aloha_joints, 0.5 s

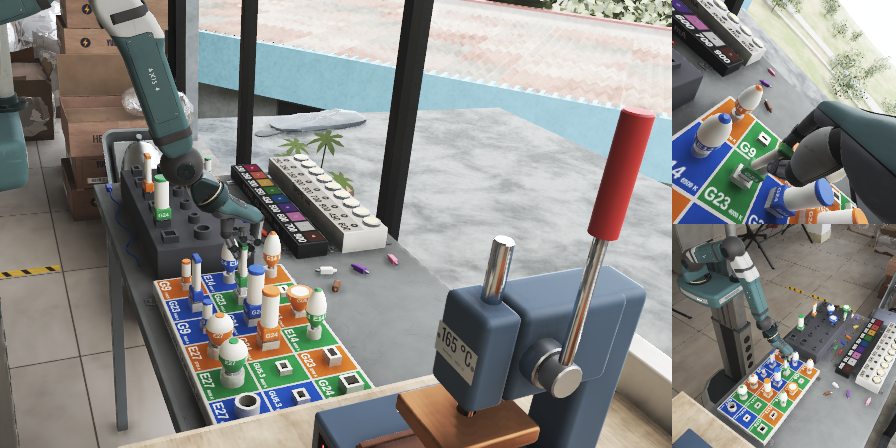R joints -88 59 103 -22 -1, 67 579 144, 1 6 -100, 3 100 6, 0, tips 16 36 124, 17 55 125, 7 45 64. Torso joints 937. Base. Camera 1202 170 787, -80 43 -42, 43 90 10
[-1.532, 1.026, 1.805, -0.391, -0.010, 0.00, 0.016, 0.036, 0.124, 0.017, 0.055, 0.125, 0.007, 0.045, 0.064, 0.937, 0.000, 0.000, 0.000]

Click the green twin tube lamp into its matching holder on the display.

[-1.531, 1.055, 1.789, -0.405, -0.011, 0.00, 0.015, 0.041, 0.122, 0.017, 0.050, 0.123, 0.007, 0.045, 0.064, 0.937, 0.000, 0.000, 0.000]
